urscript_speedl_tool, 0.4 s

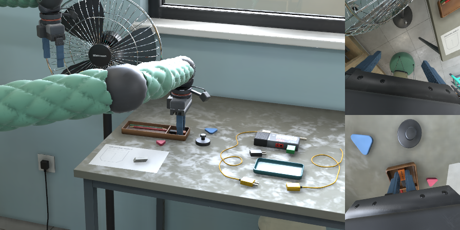R 38 754 1739, 0 100 0, -25 0 -97, 15. L -381 537 1810, 0 100 0, 53 0 -85, 110. Camera 776, 1 37 93, 100 -1 0

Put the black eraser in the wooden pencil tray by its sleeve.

speedl(in_tool([0.000, -0.001, 0.006, 0.00, 0.00, 0.00]), a=5) # right
rq_move(255) # right
speedl(in_tool([-0.001, -0.001, 0.000, 0.00, 0.00, 0.00]), a=5) # left
rq_move(0) # left
